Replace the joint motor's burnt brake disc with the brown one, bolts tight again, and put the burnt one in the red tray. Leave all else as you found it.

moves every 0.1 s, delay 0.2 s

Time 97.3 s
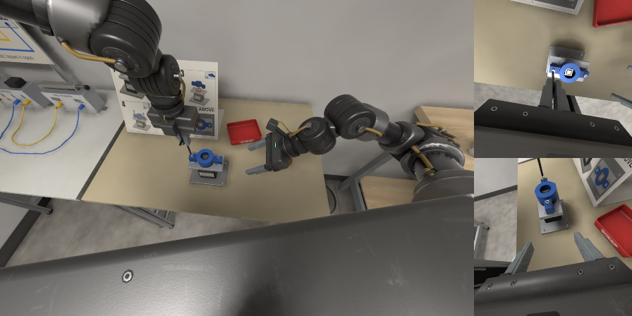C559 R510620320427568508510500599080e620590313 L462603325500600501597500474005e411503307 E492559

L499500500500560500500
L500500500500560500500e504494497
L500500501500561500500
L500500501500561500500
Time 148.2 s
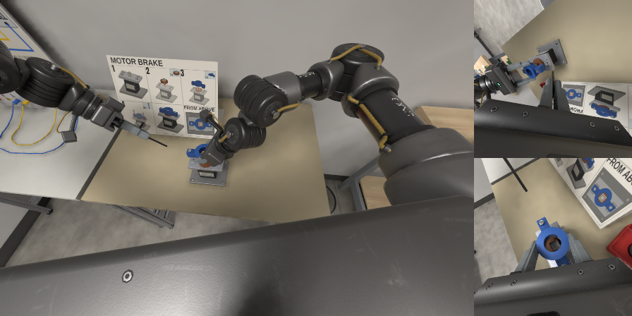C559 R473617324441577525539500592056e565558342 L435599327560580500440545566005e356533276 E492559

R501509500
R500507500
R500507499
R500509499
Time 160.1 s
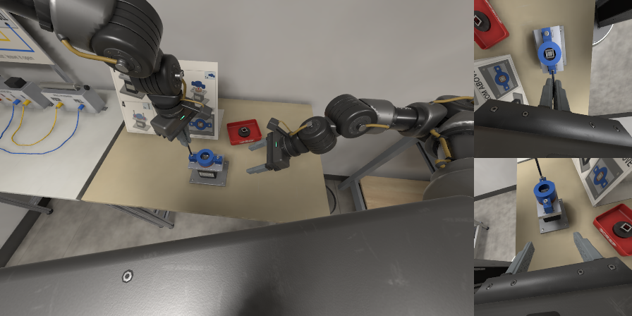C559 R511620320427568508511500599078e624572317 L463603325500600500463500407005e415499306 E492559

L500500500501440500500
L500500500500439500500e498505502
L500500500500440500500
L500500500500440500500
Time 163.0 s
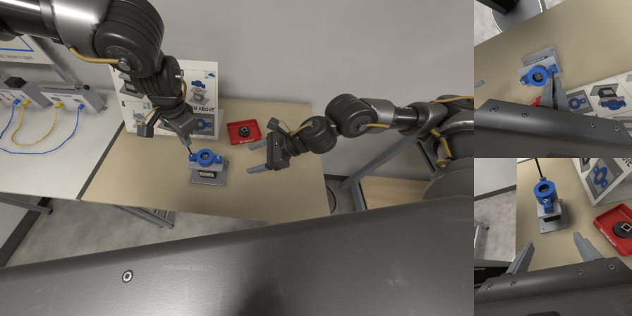C559 R511620320427568508511500599078e624572318 L463604325500600500424500565005e408512311 E492559

L500501500500552500500
L500501500500560500500
L500501500500561500500e503495498
L500502500500562500500
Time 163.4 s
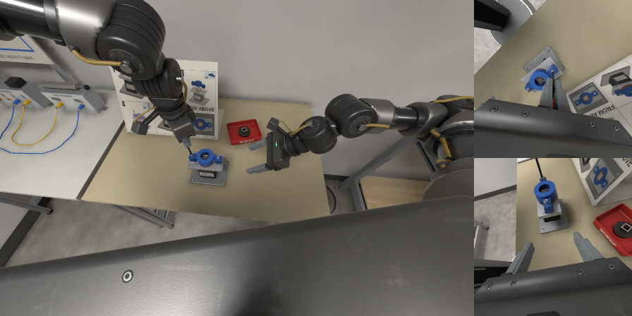C559 R511620320427568508511500599078e624572318 L463605325500600500453500588005e408511311 E492559

L500502500500562500500
R500499500 L500502500500563500500e503494498
L500502500499562500500
L500502500500562500500
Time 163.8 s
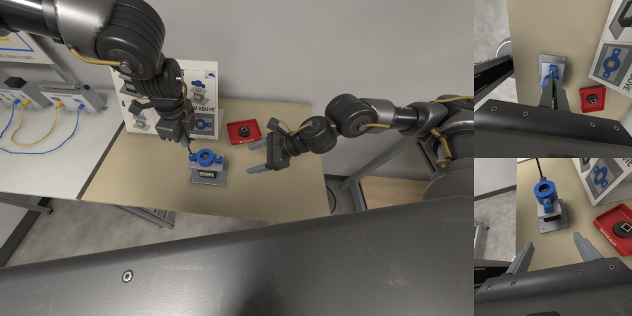C559 R511620320427568508511500599078e624572318 L463605325500600501533500594005e409509310 E492559

L500502500500561500500e503494499
L500502500500562500500
L500502500500562500500
L500502500500562500500e504495498
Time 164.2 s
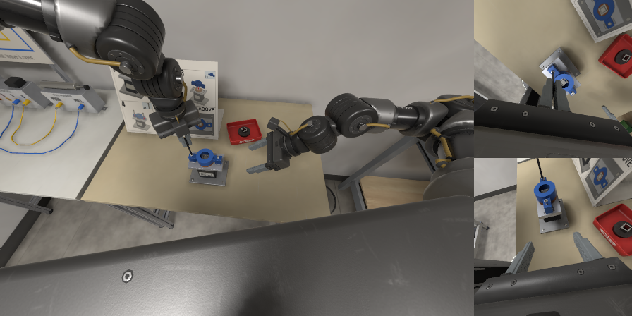C559 R511620320427568508511500599078e624572318 L463605325500600501592500540005e410507309 E492559

L500502500499562500500
L500502500499562500500
L500502500500562500500e504494498
L500502500500562500500
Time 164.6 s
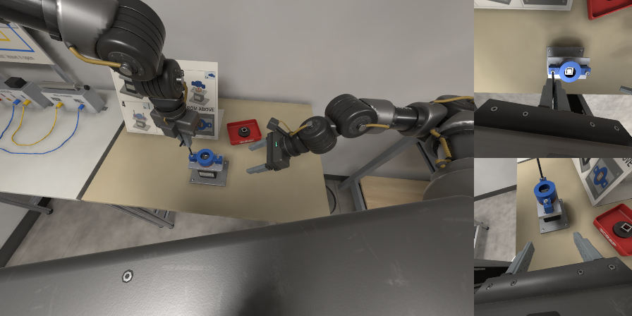C559 R511620320427568508511500599078e624572318 L463605325500600500591500459005e412504309 E492559

L500502500500562500500
L500502500500562500500e504495498
L500502500499562500500
L500502500499562500500
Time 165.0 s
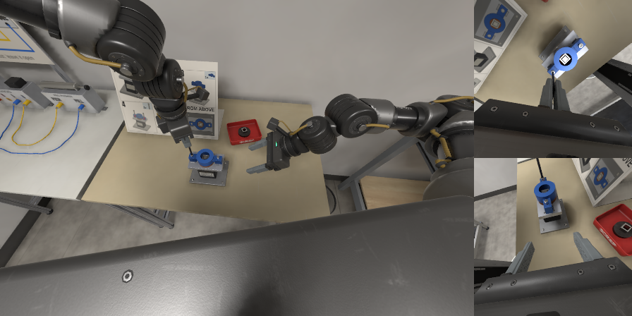C559 R511620320427568508511500599078e624572318 L463605325500600500532500405005e414502308 E492559

L500502499500562500500e505494498
L500502499500562499500
L499502499500562500500
L500502500499562500500e506495498
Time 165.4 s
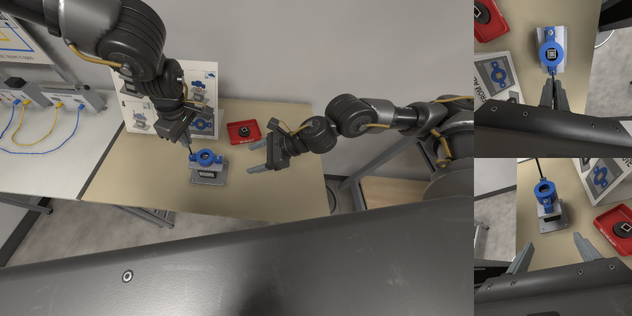C559 R511620320427568508511500599078e624572318 L463605325500600500452500412005e415500307 E492559

L500502500499550500500
L500502500499528500500
hold
L500502500500501500500
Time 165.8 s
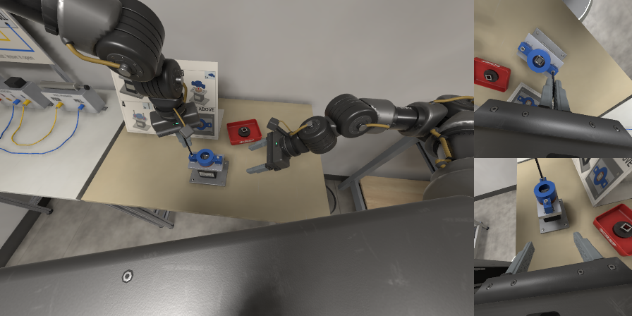C559 R511620320427568508511500599078e624572318 L463605325500600500404500471005e417497306 E492559

hold
L500501500500499500500
L499497500500494500500
L499493500500485500500
L500493500500467500500
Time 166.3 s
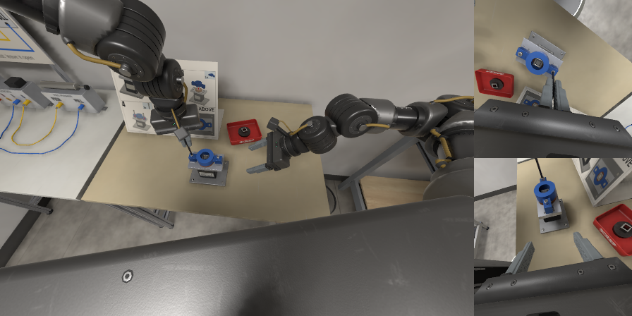C559 R511620320427568508511500599078e624572318 L463605325500600500402500480005e418497306 E492559

L500496499500451500500e497501500
L501500499500443500500e497504502
L500500500500441500500
L500500501500440500500
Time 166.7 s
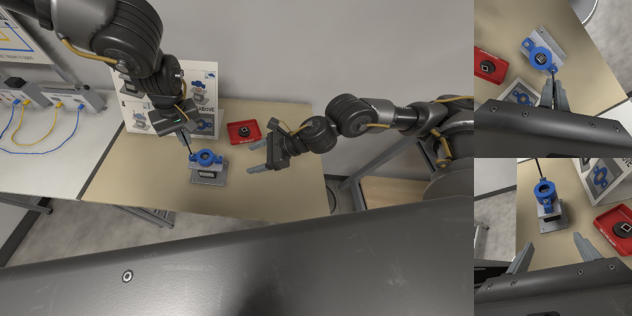C559 R511620320427568508511500599078e624572318 L463603325500600500417500444005e416497305 E492559

L500500501500440500500
L500501500500439500500e497505502
L500500500501440500500
L500500500501440500500
